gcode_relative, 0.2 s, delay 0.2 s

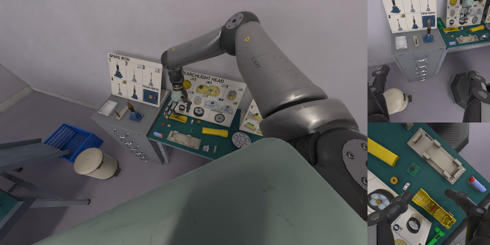R 533 -194 160, -36 2 -93, -6 100 4, 54, tips 0 -37 145, 23 103 129, 0 35 146, -23 103 129. L 482 484 400, 42 -70 -58, -86 -51 0, 126, tips 0 76 145, 23 -102 129, 0 -74 147, -23 -102 129. Base. Head -23 57. Camera 119 -24 747, 49 -21 -84, -39 -92 0

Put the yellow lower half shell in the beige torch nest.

T1 G91 G1 X9.8 Y3.7 Z-12.9 A1.0 B-4.1 C7.0 S53.5
